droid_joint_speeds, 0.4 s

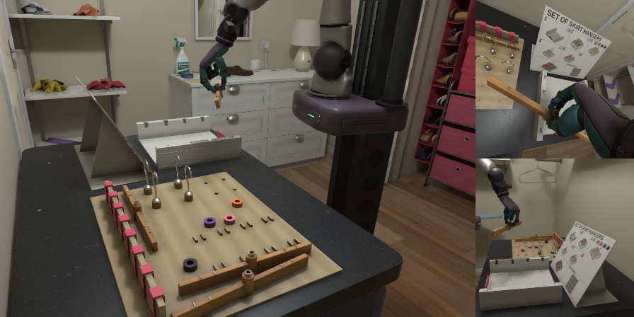R joints -16 6 -42 124 15 32 -20, 392 -122 1009, -26 9 -96, 92 -27 -28, 14, tips 15 32 124, 24 61 125, 6 61 125, -10 38 61, -22 41 52. Torso joints 692. Base. Camera 649 987 1223, -27 -89 -37, -96 28 3

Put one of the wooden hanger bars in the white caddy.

[1.09, 0.69, 0.67, -0.53, 1.34, 0.14, -2.02, 1.00, 0.000, 0.000, 0.000, 0.000, 0.000, 0.000, 0.000, 0.000, 0.000, 0.000, 0.000, 0.000, 0.000, 0.000, 0.000, 0.000, 0.000, 0.000, 0.000]
